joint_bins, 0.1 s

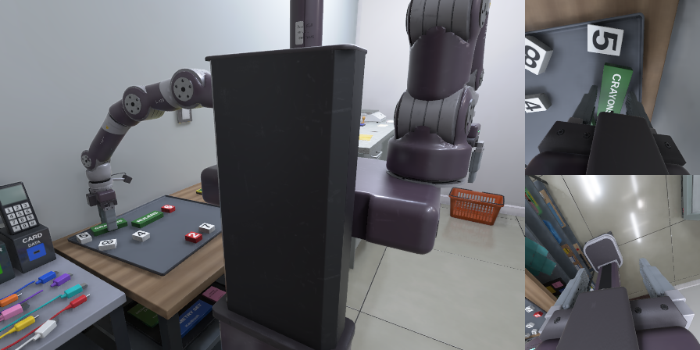R joints 10 -5 29 129 0 27 2, 292 -230 240, 0 0 -100, -21 -98 0, 94. L joints 102 71 19 45 0 45 63, -49 702 25, 0 0 -100, 25 97 0, 53. Torso joints 826. Base. Camera -535 -202 457, 81 50 -30, 52 -85 -2

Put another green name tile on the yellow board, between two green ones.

128 128 128 128 128 128 128 255 128 128 128 128 128 128 128 85 128 128 128 128
